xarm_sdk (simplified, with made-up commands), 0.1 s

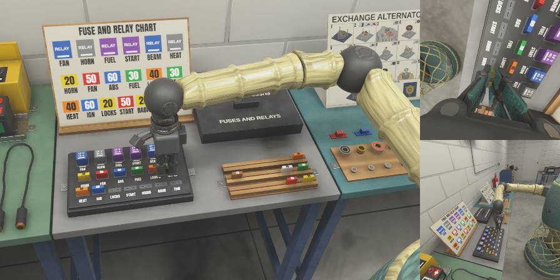R 724 59 899, -1 -1 -100, 90 -44 -1, 8. Base. Camera 109 450 1747, 53 -46 -71, -60 -79 6
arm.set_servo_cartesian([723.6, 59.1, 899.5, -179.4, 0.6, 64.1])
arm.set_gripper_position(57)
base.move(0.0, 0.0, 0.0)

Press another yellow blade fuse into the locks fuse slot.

arm.set_servo_cartesian([752.4, 115.5, 896.6, -179.9, 0.0, 64.1])
arm.set_gripper_position(0)
base.move(0.1, 0.0, 0.0)
